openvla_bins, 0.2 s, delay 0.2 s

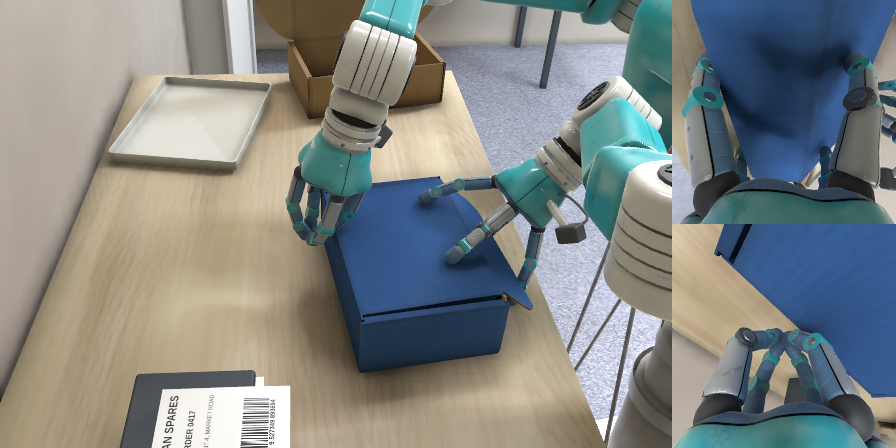R -28 8 803, -31 78 55, 18 61 -77, 6, tips 0 -10 122, 4 0 122, 0 9 123, -6 0 123. L 157 26 821, -67 65 37, -40 11 -91, 126, tips 0 77 121, 78 0 121, 0 -77 121, -77 0 121. Base. Camera 573, 0 -79 -61

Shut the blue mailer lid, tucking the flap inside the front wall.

128 130 129 133 143 109 0 128 128 128 128 128 128 128 128 128 128 128 128 122 119 120 128 128 127 255 128 128 128 127 128 128 128 128 128 128 128 128 128 128 128
